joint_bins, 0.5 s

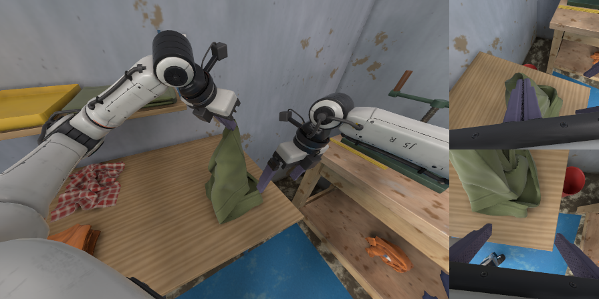R joints 93 14 -87 80 -87 82 -163, 511 23 1010, 7 19 -98, 77 -64 -7, 128. L joints 80 50 -51 121 64 -96 50, 532 203 1159, 67 -10 -74, -16 -99 0, 2. Torso joints 399. Base. Head 26 37. Camera 148 38 1382, 72 35 -61, 44 -90 0

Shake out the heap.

127 128 128 128 127 127 128 255 164 99 126 103 116 101 143 8 130 128 128 128 128 128
